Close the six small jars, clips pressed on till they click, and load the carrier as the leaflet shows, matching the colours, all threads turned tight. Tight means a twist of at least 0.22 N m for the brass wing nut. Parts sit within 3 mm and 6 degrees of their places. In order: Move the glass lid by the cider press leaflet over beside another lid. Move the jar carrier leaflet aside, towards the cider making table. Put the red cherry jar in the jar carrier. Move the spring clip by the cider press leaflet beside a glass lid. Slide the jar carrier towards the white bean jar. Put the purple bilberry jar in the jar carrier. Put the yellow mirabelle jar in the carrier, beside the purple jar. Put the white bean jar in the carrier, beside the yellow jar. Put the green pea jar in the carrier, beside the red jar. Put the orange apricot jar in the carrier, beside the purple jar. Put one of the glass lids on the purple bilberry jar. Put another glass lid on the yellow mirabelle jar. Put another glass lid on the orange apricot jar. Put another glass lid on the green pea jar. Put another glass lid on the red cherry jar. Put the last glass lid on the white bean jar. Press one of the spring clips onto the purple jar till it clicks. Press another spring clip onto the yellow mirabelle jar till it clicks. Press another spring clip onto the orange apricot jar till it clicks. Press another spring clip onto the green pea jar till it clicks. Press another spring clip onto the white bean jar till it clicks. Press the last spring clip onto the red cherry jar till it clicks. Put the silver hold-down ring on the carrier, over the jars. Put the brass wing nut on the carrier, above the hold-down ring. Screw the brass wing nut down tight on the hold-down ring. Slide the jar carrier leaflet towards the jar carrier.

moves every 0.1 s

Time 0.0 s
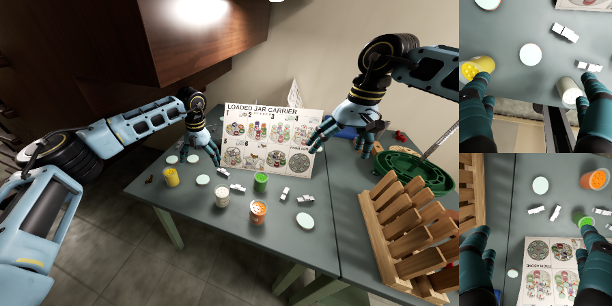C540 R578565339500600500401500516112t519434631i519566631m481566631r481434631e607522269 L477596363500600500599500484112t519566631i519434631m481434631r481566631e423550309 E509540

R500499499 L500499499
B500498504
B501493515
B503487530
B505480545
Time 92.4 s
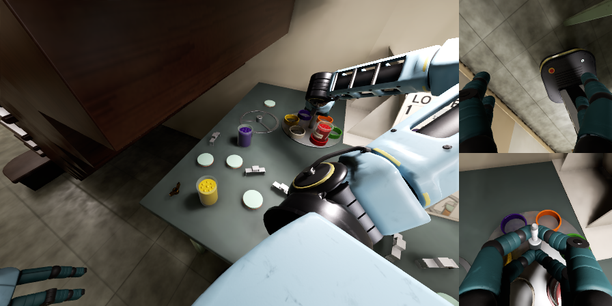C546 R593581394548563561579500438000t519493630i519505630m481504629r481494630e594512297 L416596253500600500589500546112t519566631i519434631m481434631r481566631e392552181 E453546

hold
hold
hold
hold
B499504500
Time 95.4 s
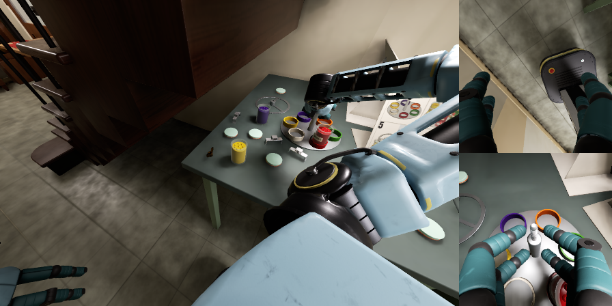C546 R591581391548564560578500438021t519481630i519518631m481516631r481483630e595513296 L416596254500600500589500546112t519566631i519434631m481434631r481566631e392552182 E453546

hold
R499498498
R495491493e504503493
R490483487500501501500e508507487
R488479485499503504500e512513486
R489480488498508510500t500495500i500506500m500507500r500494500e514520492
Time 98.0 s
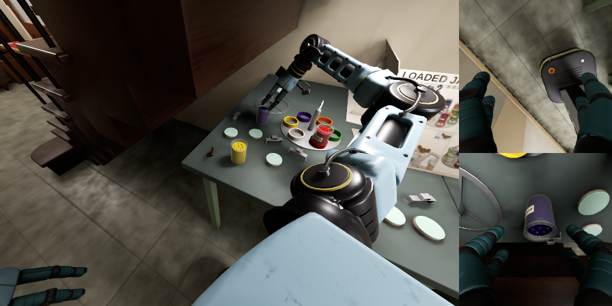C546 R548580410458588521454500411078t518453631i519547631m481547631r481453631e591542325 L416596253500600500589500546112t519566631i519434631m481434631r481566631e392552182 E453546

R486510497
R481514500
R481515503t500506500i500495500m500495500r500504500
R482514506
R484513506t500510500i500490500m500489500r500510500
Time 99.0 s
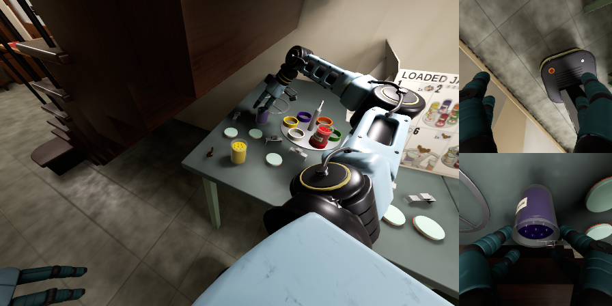C546 R539587412459588522454500411054t518466631i519535632m481527631r481471631e588545329 L416596253500600500589500546112t519566631i519434631m481434631r481566631e392552182 E453546

Rt500511498i500485497m500491497r500509497
Rt500517496i500476494m500484494r500516494
R500497498t500517497i500475494m500484495r500516495
R500489498t500519496i500472493m500487496r500513496
R502479498m500494498r500506498
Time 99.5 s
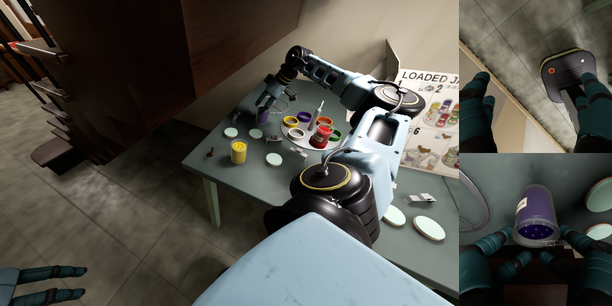C546 R539587412459588521454500411051t518468630i519534631m481510626r481489626e588545328 L416596253500600500589500546112t519566631i519434631m481434631r481566631e392552181 E453546

R510470500500504500500
R522467500500508500500
R540474502500515500500
R556482503500520500500
R567489505500525500500e515489481
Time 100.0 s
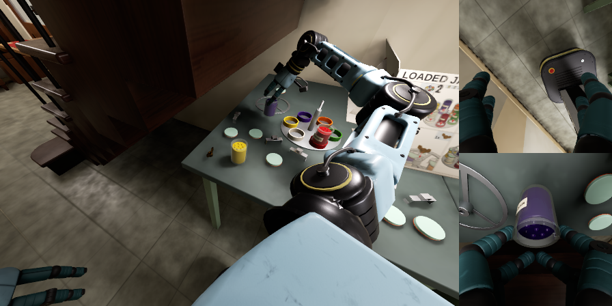C546 R549577413461588527443500418051t518468630i519534631m481507625r481491625e591542326 L416596253500600500589500546112t519566631i519434631m481434631r481566631e393552181 E453546

R571492505500526500500
R572493505500527500500
R571494505500527500500
R570494505500527499500
R565495505500525499500
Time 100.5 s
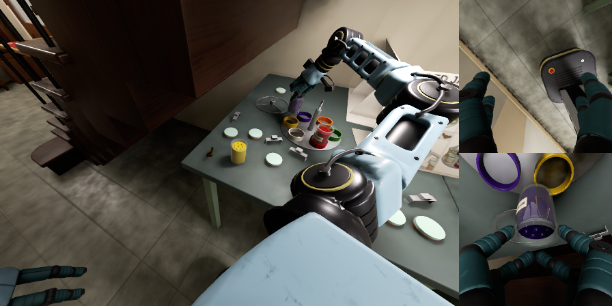C546 R577575416473588538418499443051t518468630i519534631m481507625r481491625e595539320 L416595253500600500589500546112t519566631i519434631m481434631r481566631e392552181 E453546

R552501504500520499500
R535509502500514499500
R519510500
hold
hold
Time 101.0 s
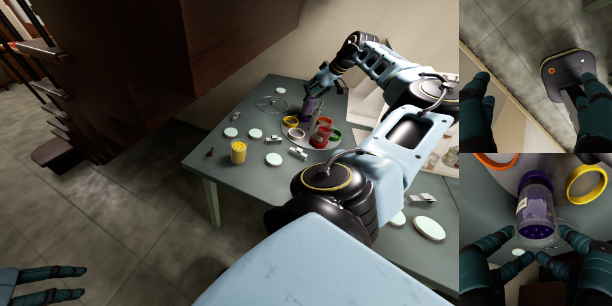C546 R592577418481588543408500460051t518468630i519534631m481507625r481491625e595538319 L416595253500600500589500546112t519566631i519434631m481434631r481566631e392552181 E453546

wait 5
R499498498
hold
hold
hold
R501502498
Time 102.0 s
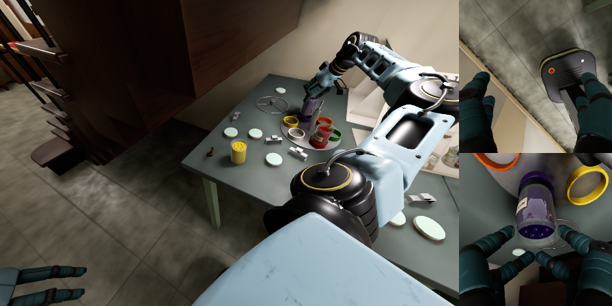C546 R592578418482588543408500460051t518468630i519534631m481507625r481491625e595538318 L416595253500600500589500546112t519566631i519434631m481434631r481566631e392552181 E453546

R502506497501500500500
R502510497
R502513497
R501516498
R500518498
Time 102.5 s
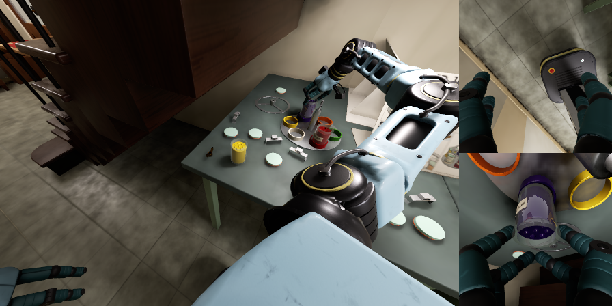C546 R592581418481588544408500460050t518468630i519535631m481507625r481491625e596538317 L416595253500600500589500546112t519566631i519434631m481434631r481566631e392552182 E453546

R501517498
hold
R502510499i500473493m500500501r500498502
hold
hold
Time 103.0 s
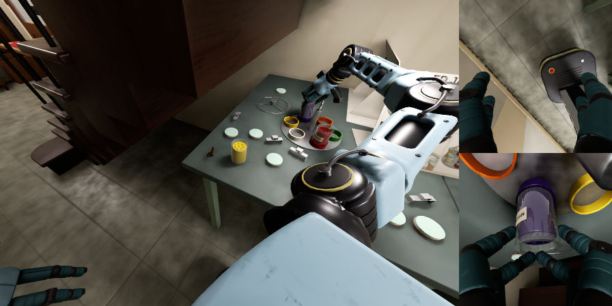C546 R592584418481588544408501460048t518471630i519534631m481508626r481493624e597539318 L416596254500600500589500546112t519566631i519434631m481434631r481566631e393552182 E453546

hold
R503496498
R503487498
R502479498
R501474499r500499501
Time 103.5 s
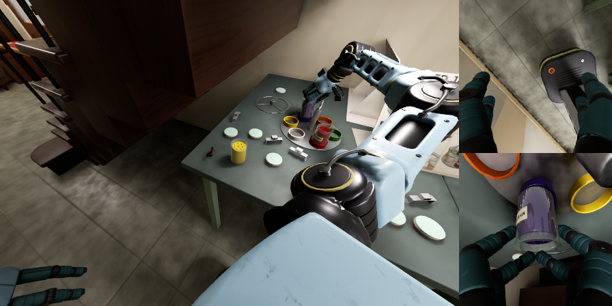C546 R593582418481588543408500460047t518471630i519534631m481508626r481492625e596538317 L416595253500600500589500546112t519566631i519434631m481434631r481566631e392552181 E453546

R499479498
Re499502502
hold
hold
hold
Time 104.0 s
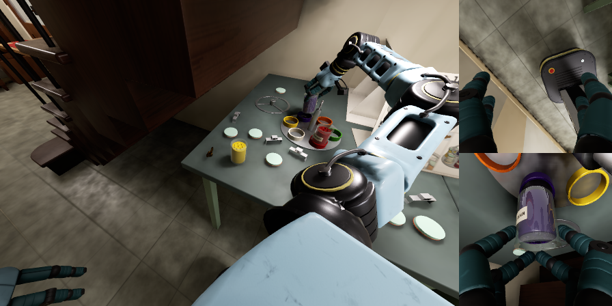C546 R592577418482588543408500460047t518471630i519534631m481508626r481492626e596538318 L416595253500600500589500546112t519566631i519434631m481434631r481566631e392552181 E453546

hold
R500500497505500501500
R500503496510500503500
R500506494514500505500
R501507492516500506500
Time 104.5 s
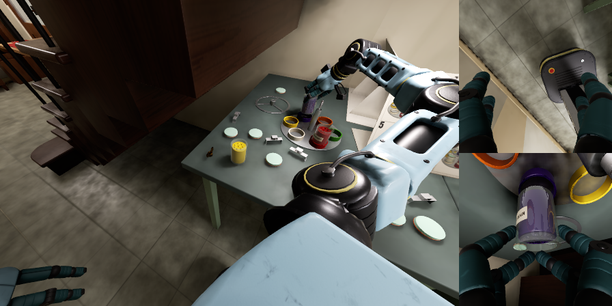C546 R592579417479583552408502460047t518471630i519534631m481508626r481492626e599538313 L416595253500600500589500546112t519566631i519434631m481434631r481566631e392552181 E453546

R501508492515500506500
R500507493514500506500
R500505495
R500502496
R500499497502500501500
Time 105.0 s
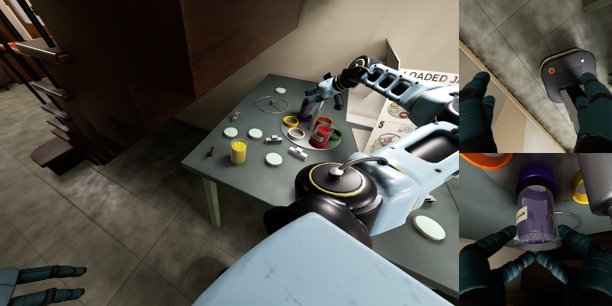C546 R592581416474573564408502461047t518471630i519534631m481507626r481492626e603540304 L416595253500600500589500546112t519566631i519434631m481434631r481566631e392552182 E453546

hold
hold
hold
R502498499498494500500
R503498499496489501500
R503499500494484501500
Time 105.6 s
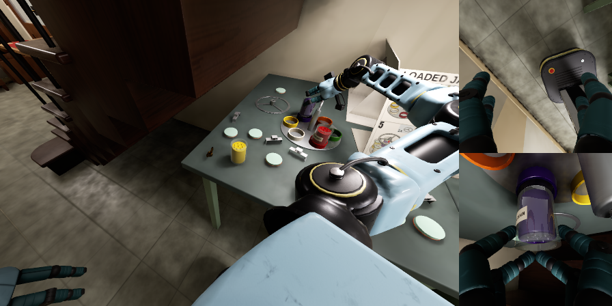C546 R593581416471574561410501457047t518471630i519534631m481507626r481492626e603541306 L416595253500600500589500546112t519566631i519434631m481434631r481566631e392552182 E453546

R502499499494484501500
hold
R500498498498494500500t500515497i501472493
hold
hold
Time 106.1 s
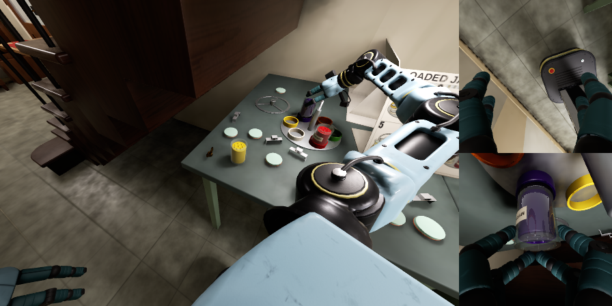C546 R593581416462576552417498444047t519470630i519534631m481507626r481492626e601543311 L416595253500600500589500546112t519566631i519434631m481434631r481566631e392552181 E453546

Ri501473493
Ri501473493
R500500499i501473493
R500503498i502473493
R499506498i502473493
R499509498i502473493
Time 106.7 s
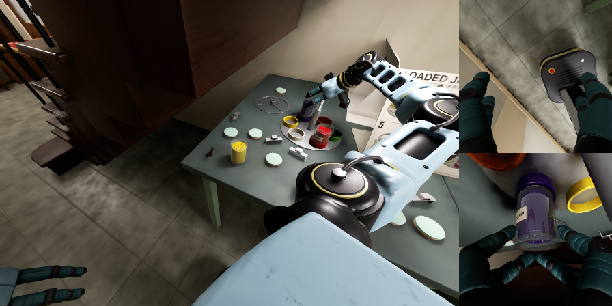C546 R593583416462577552417498444047t519470631i519533631m481507626r481492626e601543311 L416595253500600500589500546112t519566631i519434631m481434631r481566631e392552181 E453546

R500510498t500516496i502473493
R501512498i502473493
R501510498i502473493
R500507499i502473493
Ri502473493
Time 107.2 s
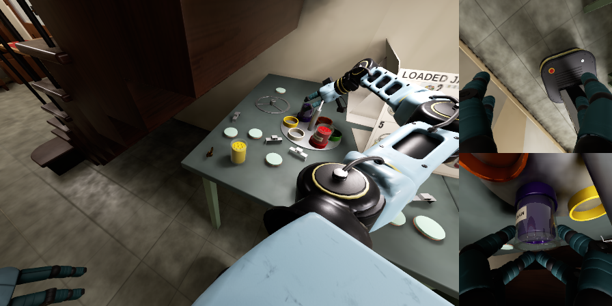C546 R593587416462576552417498444047t519470630i519533631m481507626r481492626e601544311 L416595253500600500589500546112t519566631i519434631m481434631r481566631e392552181 E453546

Ri502473493
R500499498i502474493
Ri502474493
Ri502473493
Ri502473493
R500499499t500512498i502480496
Rt500504499i501493499
Rt500499500i500501500m500501500r500499500
Rt500497500i500503500m500503500r500497500
Rt500495500i500505500m500506501r500494501
Rt500485500i500514499m500527504r500472504
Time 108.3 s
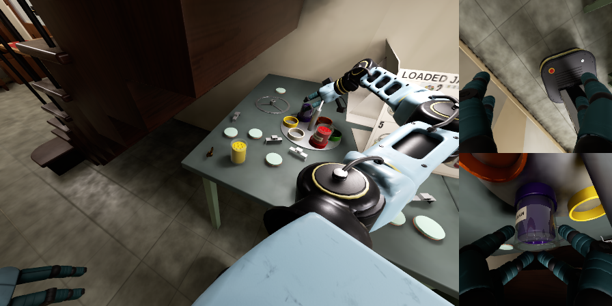C546 R593587416463577552417498444057t519465631i519538631m481512626r481489626e601544311 L416595253500600500589500546112t519566631i519434631m481434631r481566631e392552182 E453546

Rt500489501i500510500m500528505r500465505
Rt500496500i500503500m500528503r500462503
Ri500497500m500529503r500462501
Ri500496500m500515501r500487500
R500497499m500503500r500504500
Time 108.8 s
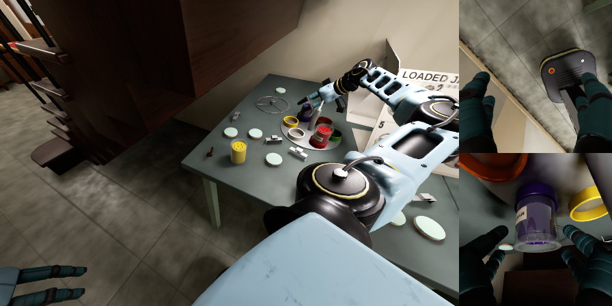C546 R593588416462577552417498444069t519458631i519543631m481545631r481449630e601544311 L416595253500600500589500546112t519566631i519434631m481434631r481566631e392552182 E453546

R500486497r500510501
R500475498m500497500
R500466499
R498463498501499500500t500495500i500505500m500504500r500496500e499496502
R490469494501495500500m500505500
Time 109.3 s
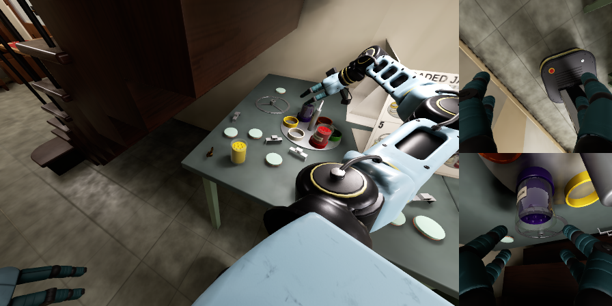C546 R593578416462577552417498444072t519455631i519544631m481544631r481456631e601542312 L416596253500600500589500546112t519566631i519434631m481434631r481566631e392552182 E453546

R479479489500491499500
R465489482500485498500
R454496475500480497500
R444500468500475497500
R438503462499472496500
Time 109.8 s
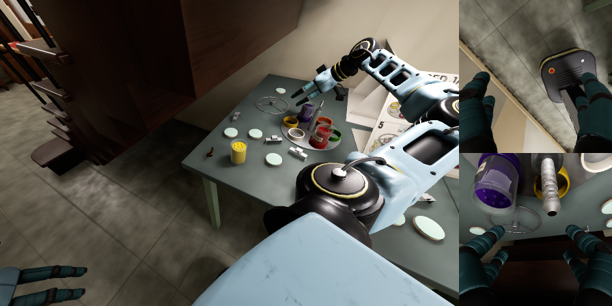C546 R577574408454578543432501426077t519453631i519547631m481547631r481453631e602542308 L416596253500600500589500546112t519566631i519434631m481434631r481566631e392552182 E453546

R435504458499469496500e504502491
R434504455499467496500e502503497
R435504453499466496500e501504499
R436504451499465496500e499502503
R437504448499464495500e498504506
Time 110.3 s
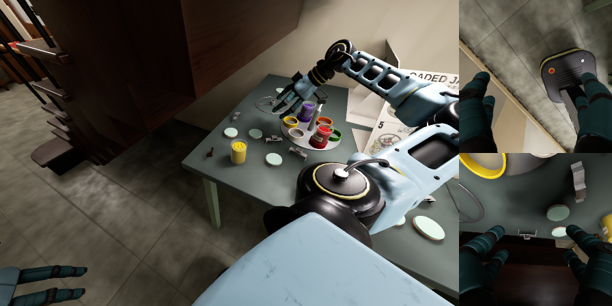C546 R551576390446582520471504405078t519453631i519547631m481547631r481453631e603542306 L416596253500600500589500546112t519566631i519434631m481434631r481566631e392552182 E453546

R438504446499463495500
R440505444499461495500
R442505443499460495500
R445505443498459494500
R449504444498459494500
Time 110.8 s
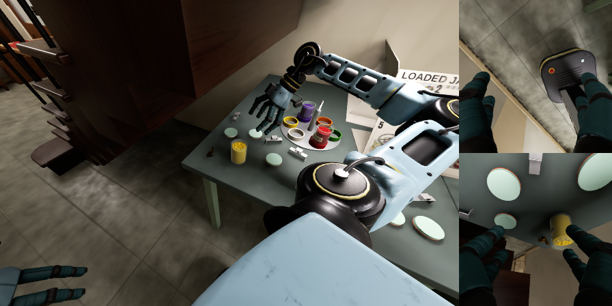C546 R528579368450586491523503403078t519453631i519547631m481547631r481453631e601543311 L416596253500600500589500546112t519566631i519434631m481434631r481566631e392552182 E453546

R457503451498462495500
R466503460499468496500
R479502474499479498500
hold
hold
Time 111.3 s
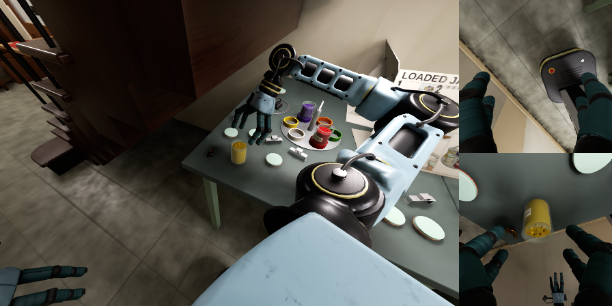C546 R518580355460588475554500416078t519453631i519547631m481547631r481453631e597544319 L416596253500600500589500546112t519566631i519434631m481434631r481566631e393552182 E453546

R499499497
hold
hold
R494505493
R489510487
R485514484e499504502
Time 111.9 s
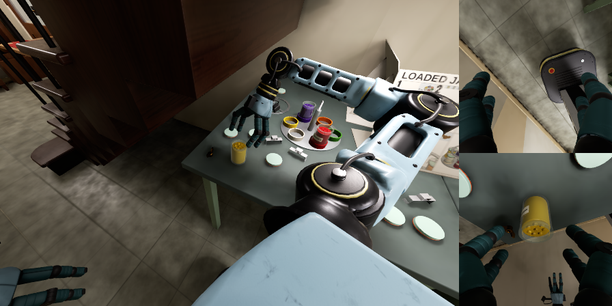C546 R515582353460588474554500416078t519453631i519547631m481547631r481453631e596544319 L416596253500600500589500546112t519566631i519434631m481434631r481566631e393552182 E453546

R483515484t500506500i500495500m500495500r500506500
R483514486500500500500
R485513488t500501500i500499500m500499500r500502500
R489509492t500505500i500492500m500492500r500508500
R494505495t500501500i500499500m500499500r500501500
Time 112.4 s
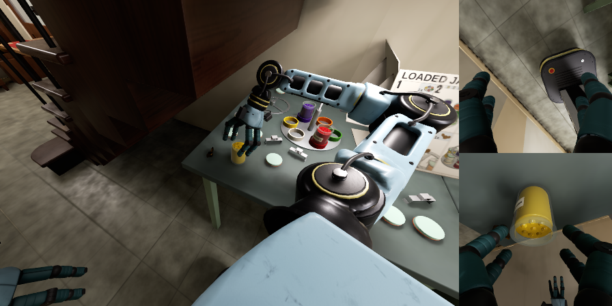C546 R510587348461588474554500416065t519459631i519541631m481541631r481460631e595545321 L416596253500600500589500546112t519566631i519434631m481434631r481566631e393552182 E453546

Rt500506500i500492500m500492500r500508500
Rt500506500
Rt500512500i500488500m500488500r500512500
Rt500500501i500488500m500488500r500512500
Rt500501500i500499500m500492500r500508500
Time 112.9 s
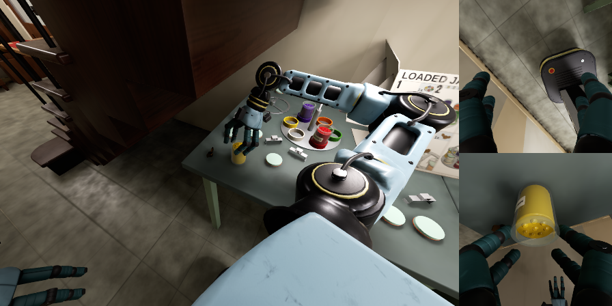C546 R509587348461588474554500416053t519464632i519533632m481529631r481472631e595545321 L416596253500600500589500546112t519566631i519434631m481434631r481566631e393552182 E453546

Rt500506499i500491498m500495499r500505499
Rt500515497i500483496m500488496r500512496
R500497499t500518496i500476493m500482494r500517494
R501486499i500476494
R502472500t500519496i500472492m500489496r500511496
